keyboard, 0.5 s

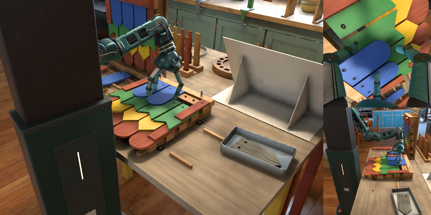R 0 540 984, -24 94 -24, -95 -19 24, 103, tips 0 -61 153, 51 30 153, -52 30 152. Base. Camera 633, 1 53 85, 100 -1 0

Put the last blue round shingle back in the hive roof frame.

> a28 r13 w27 e1 l1 x2
